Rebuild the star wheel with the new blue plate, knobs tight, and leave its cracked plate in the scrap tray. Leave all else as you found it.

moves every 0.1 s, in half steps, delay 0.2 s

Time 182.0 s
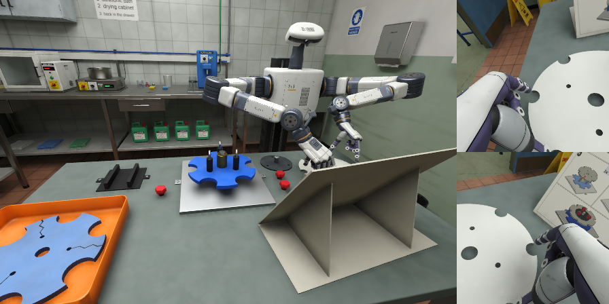C525 R583595417524595520564500424070t515489624i515604624m506544575r490540566l479539560e483533461 L623595451476595480435500576070t515511623i516396624m506456574r490460566l479461560e697526489

hold
hold
L502498498
hold
hold
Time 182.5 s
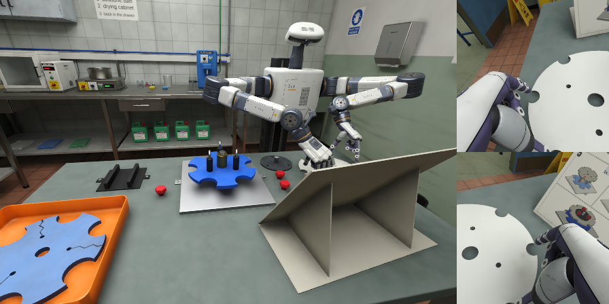C525 R583595417524595520564500424070t515489624i515604624m506544575r490540566l479539560e483533461 L624595451477595480435500576070t515511623i516396624m506456574r490460566l479461560e697526490

hold
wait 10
R500522500500498500500 L498522502
R500542500 L498544502
R500552500 L498552502
R500542498 L498542500e497522491
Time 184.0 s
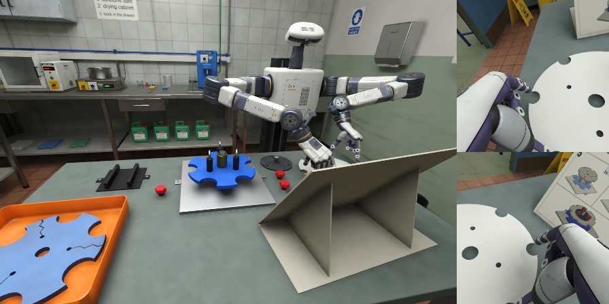C525 R583598417524595520565500424070t515489624i515604624m506544575r490540566l479539560e483535461 L623598451477595480435500576070t515511623i516396624m506456574r490460566l479461560e697529489

R500524500 L500524500e497512495
R500508500 Le498500498
hold
hold
hold
